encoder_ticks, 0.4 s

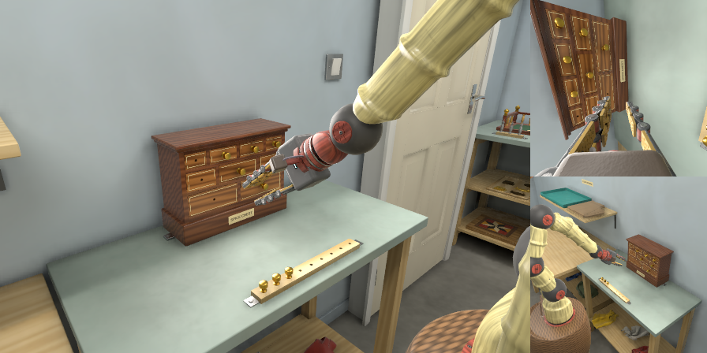R joints -24 -23 38 126 3 -13 92, 510 212 167, 72 31 -62, -59 -17 -79, 30. Torso joints 92. Base. Camera -142 471 462, 86 -36 -35, -39 -92 0
1774,1791,2476,3483,2079,1896,3099,30,92,0,0,2048

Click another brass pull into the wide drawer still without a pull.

1763,1869,2331,3546,2176,2021,3013,30,92,0,0,2048
